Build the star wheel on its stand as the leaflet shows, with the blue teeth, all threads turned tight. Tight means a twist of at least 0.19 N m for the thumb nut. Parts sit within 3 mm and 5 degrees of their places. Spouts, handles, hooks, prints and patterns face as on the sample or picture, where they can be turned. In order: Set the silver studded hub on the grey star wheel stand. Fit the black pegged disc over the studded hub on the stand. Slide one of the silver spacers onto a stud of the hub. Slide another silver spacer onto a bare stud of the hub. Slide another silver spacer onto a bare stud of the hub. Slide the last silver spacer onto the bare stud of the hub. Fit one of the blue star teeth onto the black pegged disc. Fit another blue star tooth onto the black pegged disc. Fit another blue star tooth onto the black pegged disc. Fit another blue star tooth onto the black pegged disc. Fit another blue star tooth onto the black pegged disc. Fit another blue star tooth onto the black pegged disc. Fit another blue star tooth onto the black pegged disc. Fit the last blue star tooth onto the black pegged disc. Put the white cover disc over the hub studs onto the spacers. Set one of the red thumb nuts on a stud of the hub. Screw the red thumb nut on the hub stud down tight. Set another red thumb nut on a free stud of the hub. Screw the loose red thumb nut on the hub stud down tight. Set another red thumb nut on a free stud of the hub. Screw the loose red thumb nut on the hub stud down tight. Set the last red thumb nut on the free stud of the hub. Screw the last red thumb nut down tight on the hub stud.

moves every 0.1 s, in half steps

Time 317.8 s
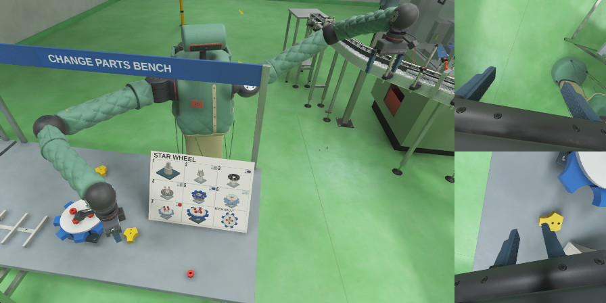C541 R408717380500600500455500589038e324667471 L669618519500600500401500487110e648613634

R594516470500458500500e577502439
R596516470500456500500
R599514469498456499500
R599516469499458497500
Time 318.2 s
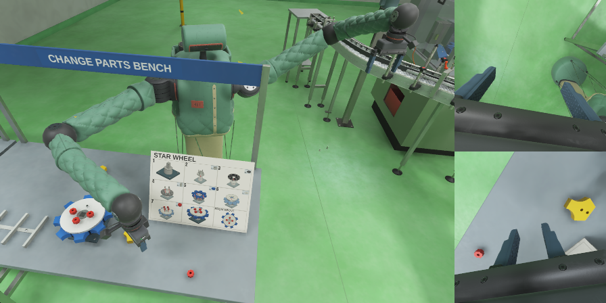C541 R429721373500600500429499570038e340668459 L669618519500600500401500486110e648613634

R595514468501460498500
R595514468500460500500
R597514469498460499500
R594516470498464499500
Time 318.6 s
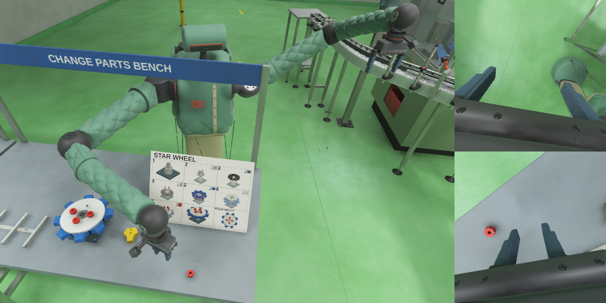C541 R453725365500600501410500543038e358670449 L669618519500600500401500486110e648613634

R594518470498468499500
R585524473498474499500
R571532477498478499500
R547532484498484499500
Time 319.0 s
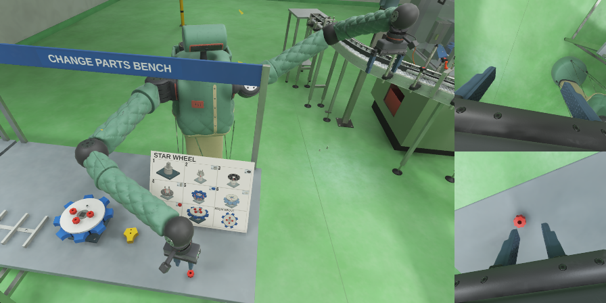C541 R471731359500600500403500523038e376673443 L669618519500600500401500487110e648613634

R521526494
R500514500
R497506503
hold
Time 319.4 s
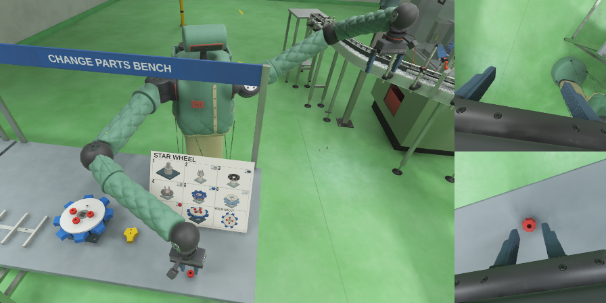C541 R474735358500600500402500520038e379675442 L668618519500600500401500487110e648613635

hold
hold
R498500499500506500500
R497504497500510500500
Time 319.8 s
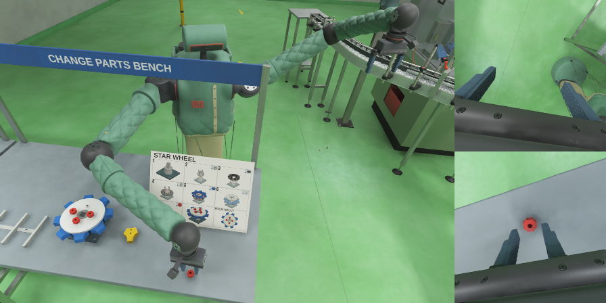C541 R474735358500600500402500521038e379675442 L669618520500600500401500486110e648613634

R499510497500516500500
R498514499501518498500e518508495
R497522501
R496528501500504500500
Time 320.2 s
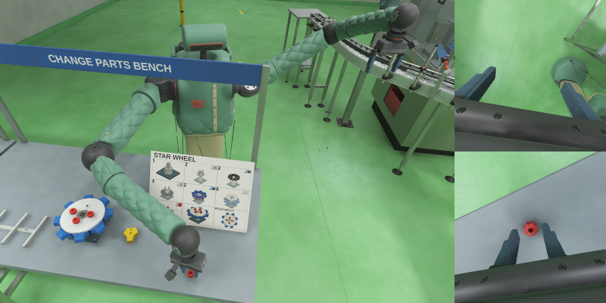C541 R474739357500600500405500531038e379676442 L668618519500600500401500487110e648613635

R497522501
R499506502
hold
hold
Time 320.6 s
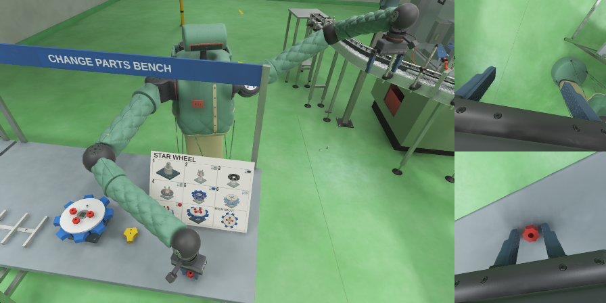C541 R475742357500600500405500532038e380678442 L669618519500600500401500486110e648613635

hold
hold
R496496501
hold
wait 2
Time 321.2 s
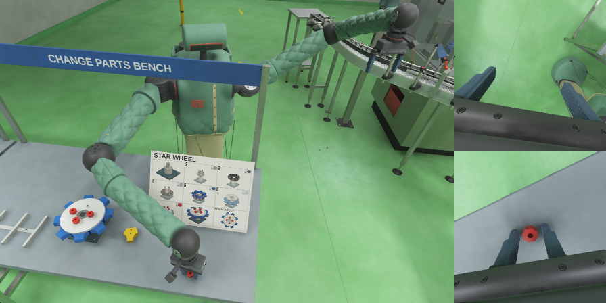C541 R474742357500600500405500532038e380678442 L668618519500600500401500486110e648613635

R497496501500500500462
hold
hold
hold
R499490502
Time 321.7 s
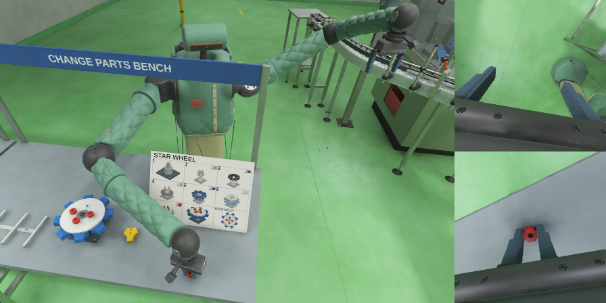C541 R474742357500600500405500532023e380677442 L668618519500600500401500486110e648613635

R499478502
R482464511500488500500
R454454525500468500500
R427452537501448498500
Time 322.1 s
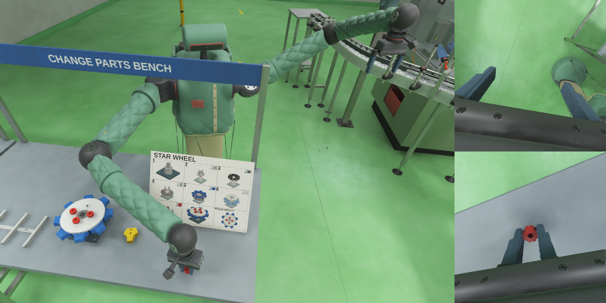C541 R472737358500600500403499526023e375675443 L669618519500600500401500487110e648613635

R411458547501436498500
R406468549500428500500
R411476547500424500500
R419478543502426501500
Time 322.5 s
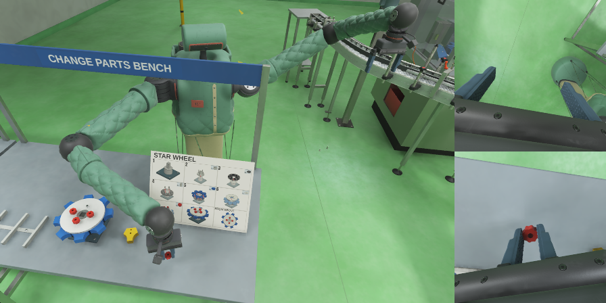C541 R452729369500600499404500471023e355672451 L668618520500600500401500486110e648613635

R419478543502424501500
R421478541500424500500
R424478540500424500500
R424478538500424500500e444490536 Le502498486
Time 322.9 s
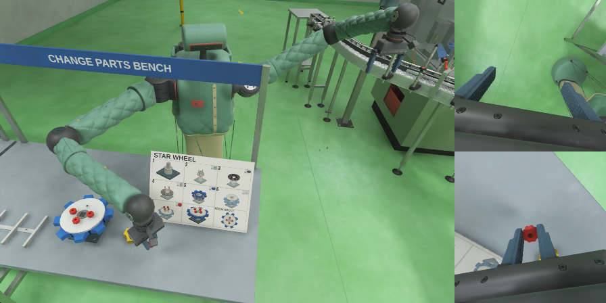C541 R435725377500600500434500425023e339670460 L669618519500600500401500486110e648613634

R429480538502424501500e448488538
R429480538502424501500
R429480538502424501500
R427480537500424500500
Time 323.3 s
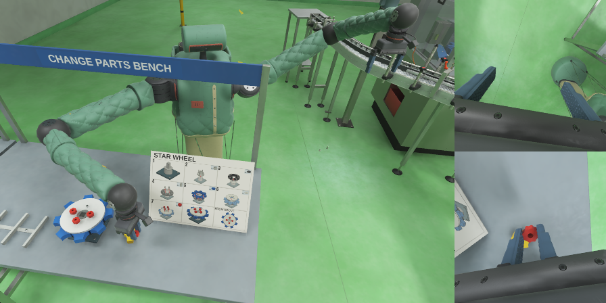C541 R421721385500600500484500401023e326668469 L669618519500600500401500487110e648613634

R427480537501424498500
R428480540501426498500
R426480539500426500500e456496544
R424480540500424500500e454490550
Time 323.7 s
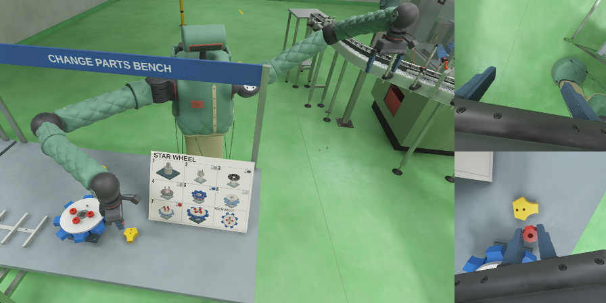C541 R406717393500600500538500407023e314668481 L668618519500600500401500487110e648613634

R424478540502422501500
R421480543502424501500
R417476542500424500500
R409478546500424500500
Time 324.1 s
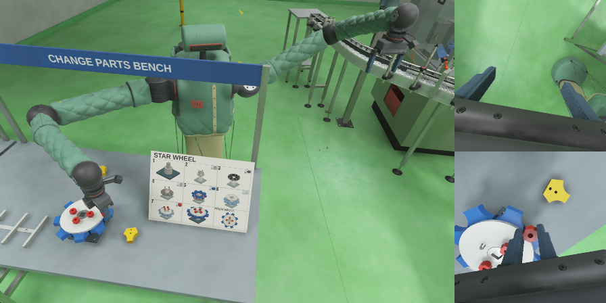C541 R389713401500600500581500442023e303667494 L668618519500600500401500487110e648613634

R406478549500426500500
R409486548500432500500
R419500543500444500500
R444512530502462501500
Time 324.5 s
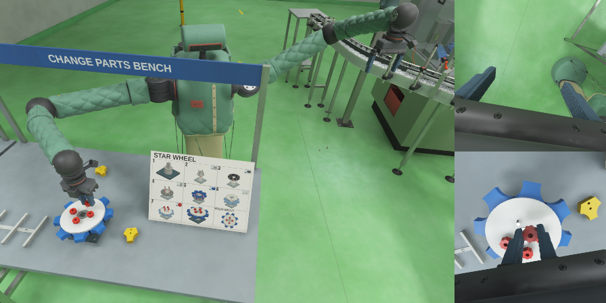C541 R371711411500600500599499487023e293668511 L668618520500600500401500486110e648613634

R472518514502482501500
R492518504
hold
hold
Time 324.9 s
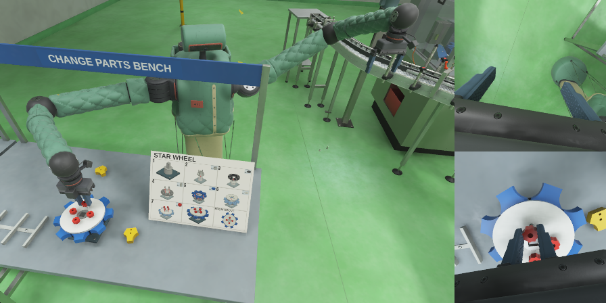C541 R367714413500600501600500495023e292669513 L668618519500600500401500486110e648613634

R499496502498500499500
hold
hold
R499498502
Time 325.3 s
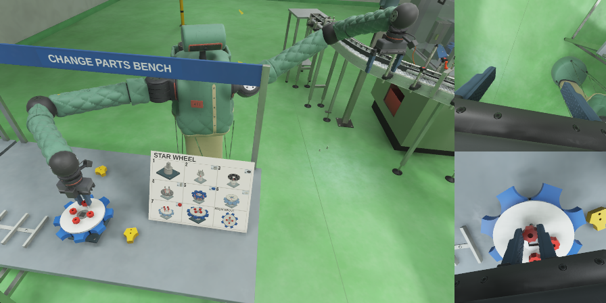C541 R367714413500600500600500495023e292669514 L668618519500600500401500487110e648613634

hold
R502498501
hold
R501498503
hold
